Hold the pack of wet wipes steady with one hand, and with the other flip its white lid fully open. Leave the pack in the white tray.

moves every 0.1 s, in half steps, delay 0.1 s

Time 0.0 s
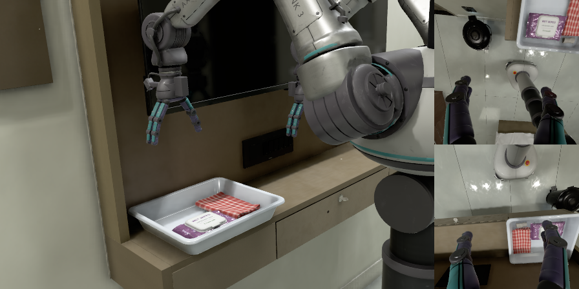C516 R545561485500600500425500434083t500450596i508549597m492549597e587483476 L478548434500600500575500566083t500550596i508451597m492451597e519478407

hold
Lt500502499i500498499m500498499
Lt500509496i500491496m500491496
Lt500517489i500483489m500483489
Lt500520485i500480485m500480485
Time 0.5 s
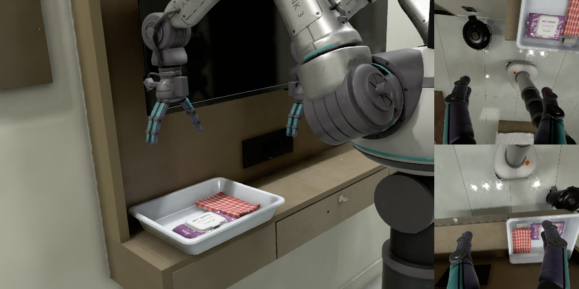C516 R545561485500600500425500434083t500450596i508549597m492549597e587483476 L478548434500600500575500566083t500552595i508448596m492448596e519478407

Lt500516486i500484486m500484486
hold
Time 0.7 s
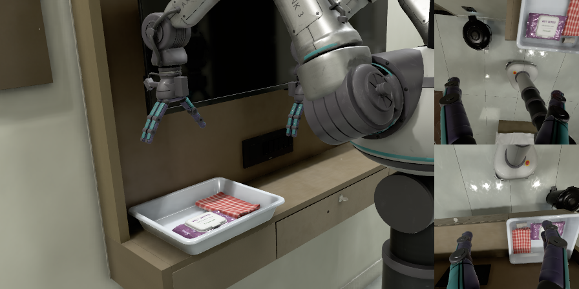C516 R545561485500600500425500434083t500450596i508549597m492549597e587483476 L478548434500600500575500566083t500564588i508437589m492437589e519478407

hold
hold
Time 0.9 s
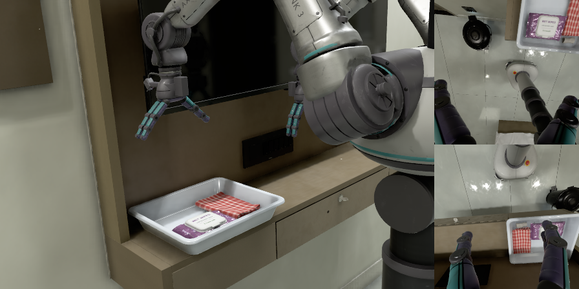C516 R545561485500600500425500434083t500450596i508549597m492549597e587483476 L478548434500600500575500566083t500572580i508431584m492431584e519478407

hold
R500504500 L500504500
R500518500e500518500 L500518500e500518500
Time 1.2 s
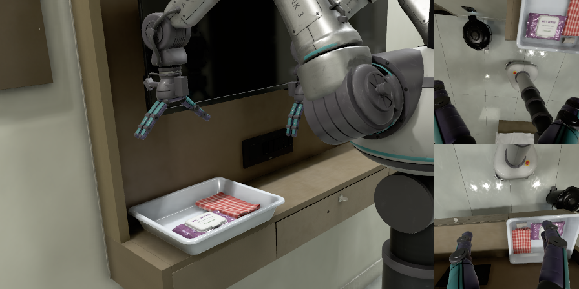C516 R545561485500600500425500434083t500450596i508549597m492549597e587483476 L478548434500600500575500566083t500573578i508429581m492429582e519478407

R500534500e500536500 L500534500e501536498
R501546498e500544500 L500544500e500544500
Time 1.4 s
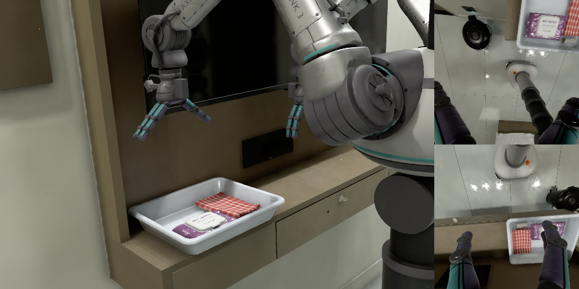C516 R545564485500600500425500434083t500450596i508549597m492549597e586487476 L478551434500600500575500566083t500573578i508427580m492427580e519482407

R501552498e495546502 L500552500e496544503
R500548500e496544503 L501548498e499542502
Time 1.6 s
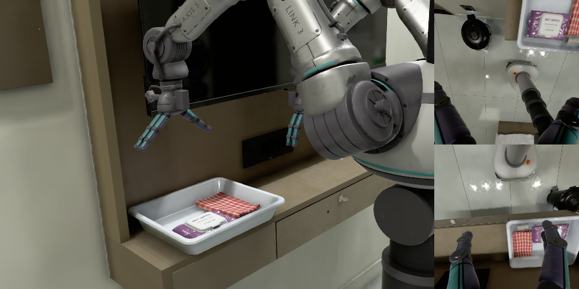C516 R545568485500600500425500434083t500450596i508549597m492549597e586489476 L478554434500600500575500566083t500573578i508427580m492427580e519484407

R500540500e500540500 L501540498e500540500
R500536500e501538498 L500538500e500540500
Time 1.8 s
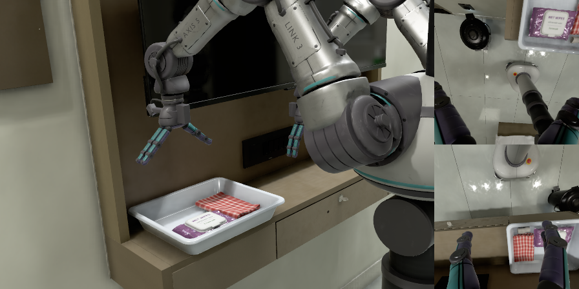C516 R545575485500600500425500434083t500450596i508549597m492549597e586496476 L478561434500600500575500566083t500573578i508427580m492427580e518491407

R500534500e503538499 L500534500e501540498
R500524500e508534498 L500524500e505536496
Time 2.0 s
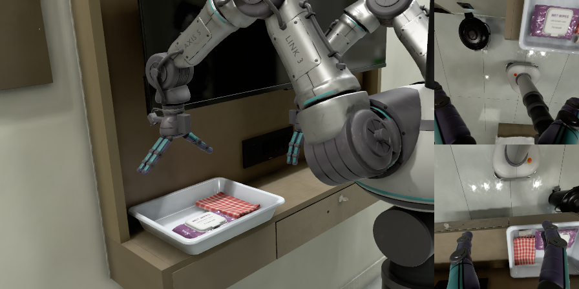C516 R545579485500600500425500434083t500450596i508549597m492549597e586501476 L478566434500600500575500566083t500573578i508427580m492427580e518496407

hold
hold
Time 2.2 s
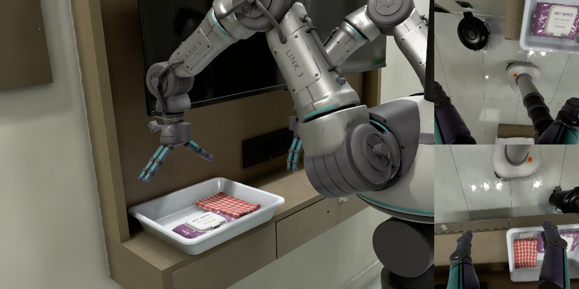C516 R545581485500600500425500434083t500450596i508549597m492549597e587503476 L478568434500600500575500566083t500573578i508427580m492427580e519498407

R500500500
hold
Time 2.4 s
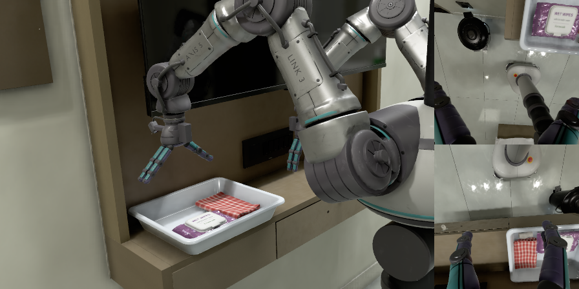C516 R545581485500600500425500434083t500450596i508549597m492549597e587503476 L478567434500600500575500566083t500573578i508427580m492427580e519498407

hold
R494500499502498501500t500502500i500498500m500498500 L500502504500496500500t500498502i500502502m500502502
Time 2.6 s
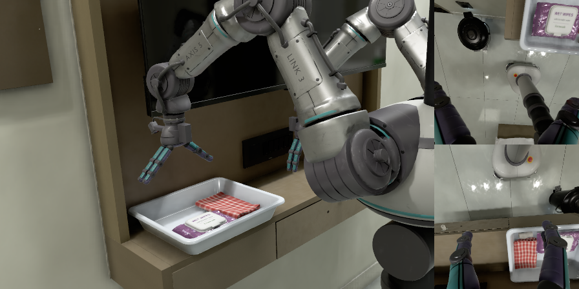C516 R545581485500600500425500434083t500450596i508549597m492549597e587503476 L478567434500600500575500566083t500573578i508427580m492427580e519498407

R487502499502494501500t500505501i500497501m500497501 L500506512501492498500t500495505i500506505m500506505
R474504497504486500500t500518504i500487503m500487503 L500512521501488498500t500491508i500509507m500509507
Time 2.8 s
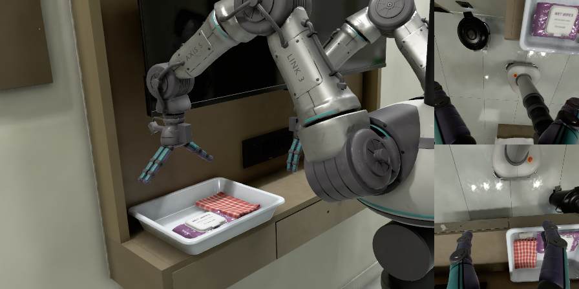C516 R544581485500600501425500433083t500450596i508549597m492549597e586503476 L478568434500600500574500567083t500573579i508427580m492427580e519498407

R463504498507480499500t500502500i500498500m500498500 L500518530500482496500t500490508i500510508m500510508
R449504497511476501500t500508502i500493502m500493502 L498524537501474494500i500505504m500505504
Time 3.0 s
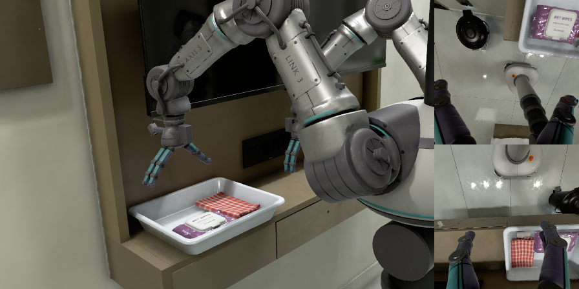C516 R540582484500600503430502428072t500459598i508543599m492543599e582505475 L478569437501600500570499572083t500565587i508435586m492435586e518500411

R441508495512470502500t500521499i500483501m500483501 L498528545501468494500i500505504m500505504
R439508494512466502500t500499499i500501499m500501499 L499530547501466494500t500512490i500504503m500504503
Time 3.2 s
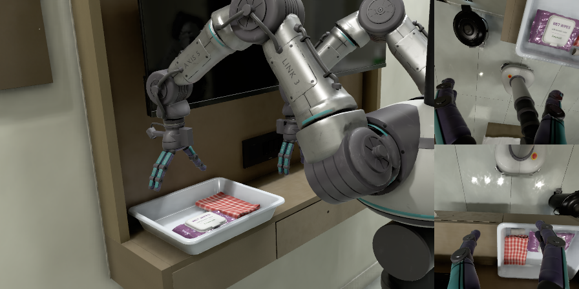C516 R536582484499600506435504424072t500459598i508542598m492542598e580505474 L478571441503600501564497577083t500559591i508437589m492437589e517502413

R438508496512466502500t500510499i500492500m500492500 L499530547504464493500t500498501i500505503m500505503
R440510497512466502500t500483497i500512497m500512497 L498530545504464493500i500503501m500503501
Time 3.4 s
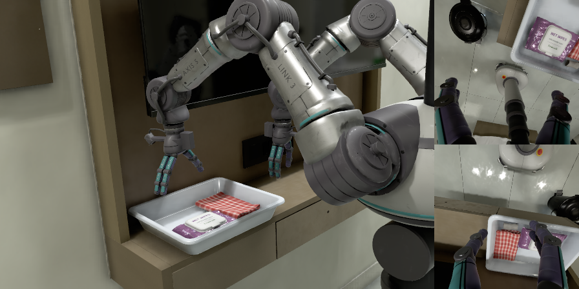C516 R528583484497599511448508415055t500468599i508535599m492535599e573509473 L478576447506600502551495586083t500565586i508440591m492440591e515507418

R443510496514466503500 L499530543501464494500
R447510496514466503500 L498532540501464494500
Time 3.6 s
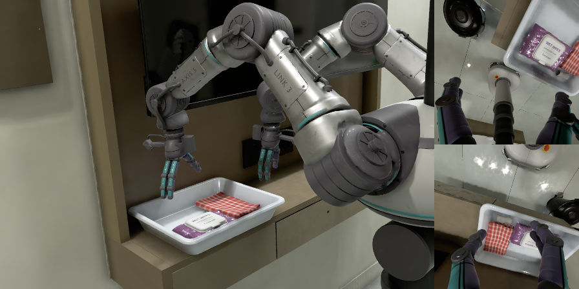C516 R523584484495599514457511411057t500467599i508535599m492535599e571511472 L478578451508600504541493591083t500562589i508442592m492442592e514509420

R449512497512466502500 L499532538502464492500
R452512496513466501500 L499530536502464492500
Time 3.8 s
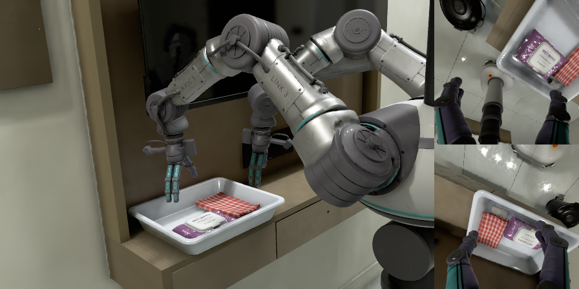C516 R517585483492598519468516406076t500456597i508543597m492543597e567514471 L478582455510599505528492596083t500559591i508443591m492443591e513513423

R455512495515466502500 L499530536502464492500
R458512497514466503500 L499530534503464495500
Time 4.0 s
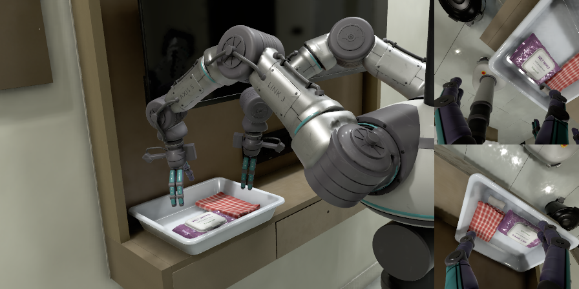C516 R510587483488596524484522404079t500455596i508544597m492544597e562518469 L477586460512599508511491599083t500558591i508443591m492443591e511519427

R460514498512466502500 L499530531503464495500
R463514498512466502500e485530503 L498530529502464492500
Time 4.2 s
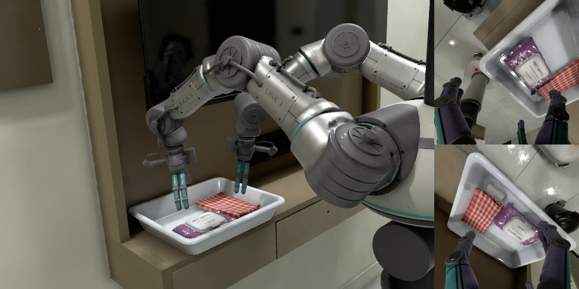C516 R506588483485595526493525403079t500454596i508545597m492545597e561520468 L477589463513599510501490599083t500558591i508443591m492443591e510521428

R465514497512466502500e487530507 L499532527502466492500
R470516497512466502500e488526505 L501532523501466494500
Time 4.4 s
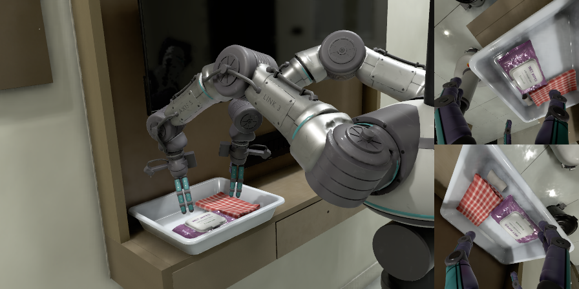C516 R501590482480594529509531405079t500454596i508545597m492545597e559525469 L477593467515598513483489598083t500558591i508443591m492443591e509527430

R471516498515466502500e491526504 L500530521501464494500
R473516499515466502500e493526505 L498530520502464492500
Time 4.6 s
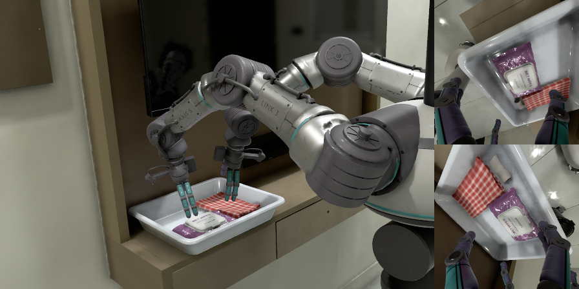C516 R498592482475592530521536409079t500454596i508545597m492545597e557528469 L477596470515598516470490595083t500558591i508443591m492443591e508530431

R476516498512466502500 L499532518502464492500
R479516497512466502500 L500530516503464495500
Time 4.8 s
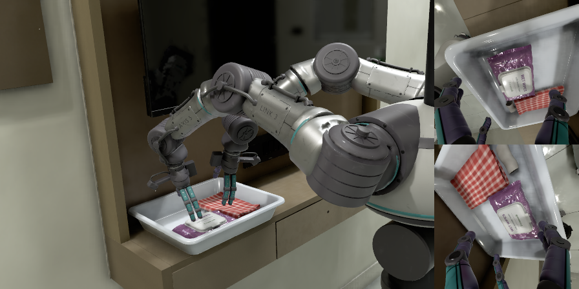C516 R495594482471590532532541414079t500454596i508545597m492545597e556530469 L477600472516597518457490590083t500558591i508443591m492443591e507533432

R482516499512468502500e496520507 L501528514503466495500
R487514499511472501500e498518508 L500524512501472494500
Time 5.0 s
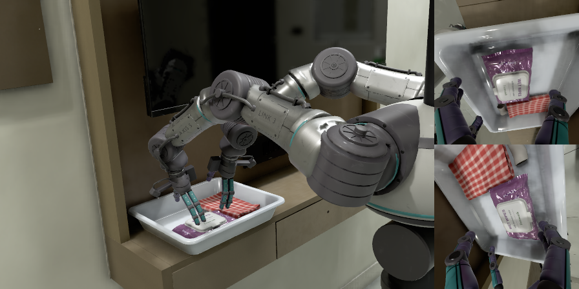C516 R492596482466588532542545421079t500454596i508545597m492545597e556532470 L477603474515596522445490583083t500558591i508443591m492443591e507536432

R491512500508478502500e499512506 L500520509500478496500
R494508499506486501500 L500514504502484496500
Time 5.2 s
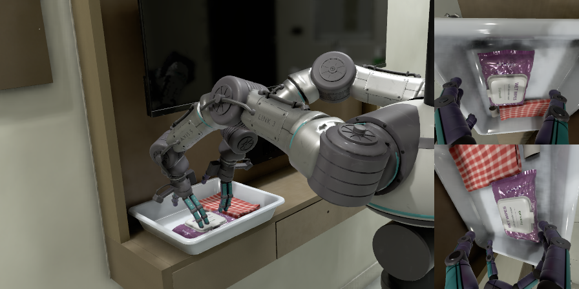C516 R491597482463587532548547426079t500454596i508545597m492545597e556533470 L477605475515596523439491578083t500558591i508443591m492443591e507537433

R498504499504492500500 L499506502501492498500
R500502500 L500502500500496500500
